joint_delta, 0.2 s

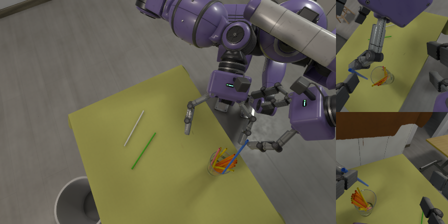R joints 33 128 53 122 -98 71 65, 659 -174 334, 86 4 -50, 8 -100 5, 128. L joints 138 54 -34 100 -72 92 -8, 581 -84 324, 6 -66 -75, -99 4 -11, 128. Torso joints 71. Camera 826 -213 835, -37 -18 -91, -32 95 -5

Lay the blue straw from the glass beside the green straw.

R519389484524474494433499 L537445449494448490553500
